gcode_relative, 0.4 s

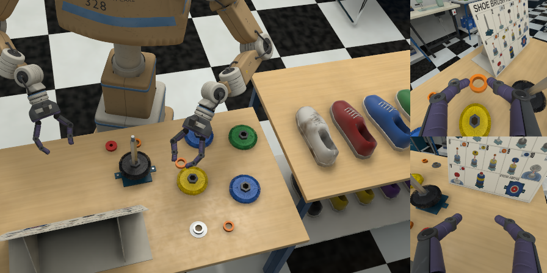R 425 -137 147, 60 45 -66, 60 -80 0, 62, tips 0 -40 146, 0 39 147. L 446 264 192, 77 -30 -57, -37 -93 -1, 31, tips 0 23 146, 0 -24 146. Base. Camera 1205 317 1381, -59 1 -81, -11 99 9

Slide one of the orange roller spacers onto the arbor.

T1 G91 G1 X0.0 Y0.0 Z0.0 A0.0 B0.0 C0.0 S62.1
T2 G91 G1 X-32.8 Y-71.7 Z35.4 A0.0 B0.2 C-6.4 S15.7
T2 M100 (thumb) 0.0 -2.2 -0.1
T2 M100 (index) 0.0 3.4 -1.2
